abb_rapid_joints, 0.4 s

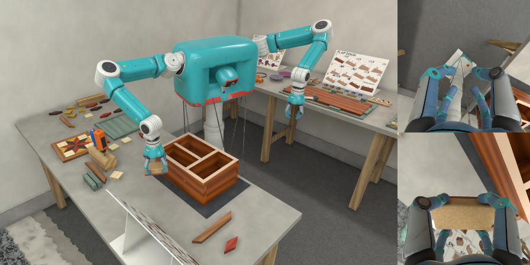R joints 45 96 -74 112 87 -58 4, 332 -493 192, 0 0 -100, 91 42 0, 71, tips 0 -43 123, 41 0 122, 0 41 123, -39 0 122. L joints 101 64 -112 122 94 -57 -111, 380 242 274, 1 -1 -100, 100 -4 1, 42, tips 0 28 123, 27 0 123, 0 -27 123, -28 0 123. Torso joints 625. Base. Camera 1282 -778 967, -75 40 -52, 47 88 -2
T_ROB_R: MoveAbsJ [45.2,95.6,-74.1,111.8,87.1,-58.3,3.5], vmax, fine, tool0;
T_ROB_R: g_MoveTo 71.0;
T_ROB_R: Set_thumb [0.0,-43.1,122.6];
T_ROB_R: Set_index [41.1,0.0,122.5];
T_ROB_R: Set_middle [0.0,41.3,122.6];
T_ROB_R: Set_ring [-39.2,0.0,122.3];
T_ROB_L: MoveAbsJ [101.3,64.4,-111.9,122.0,94.5,-57.5,-110.9], vmax, fine, tool0;
T_ROB_L: g_MoveTo 41.8;
T_ROB_L: Set_thumb [0.0,27.9,122.8];
T_ROB_L: Set_index [27.3,0.0,123.0];
T_ROB_L: Set_middle [0.0,-27.4,123.1];
T_ROB_L: Set_ring [-27.6,0.0,122.9];
Set_torso [624.8];
Set_base [0.0,0.0,0.0];

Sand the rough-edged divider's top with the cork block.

T_ROB_R: MoveAbsJ [38.8,93.1,-79.9,94.4,94.3,-47.5,14.6], vmax, fine, tool0;
T_ROB_R: g_MoveTo 56.0;
T_ROB_R: Set_thumb [0.0,-8.2,110.2];
T_ROB_R: Set_index [-11.0,0.0,91.9];
T_ROB_R: Set_middle [6.0,-9.7,92.6];
T_ROB_R: Set_ring [6.8,0.0,100.3];
T_ROB_L: g_MoveTo 41.7;
T_ROB_L: Set_thumb [0.0,27.2,122.8];
T_ROB_L: Set_middle [0.0,-26.7,123.0];
T_ROB_L: Set_ring [-28.0,0.0,122.8];
Set_base [-0.1,0.0,0.0];
